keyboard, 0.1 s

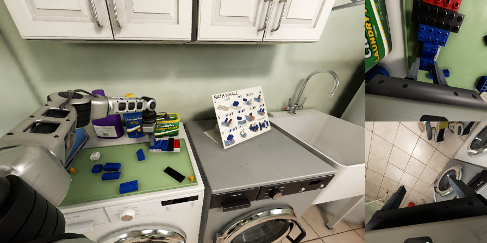R 377 244 -70, 0 100 0, -81 0 59, 110. L -158 425 564, 0 100 0, 3 0 -100, 30. Base. Head 36 29. Camera 1331, 0 48 88, 100 0 0

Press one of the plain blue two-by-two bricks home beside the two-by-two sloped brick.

L> f4 x30
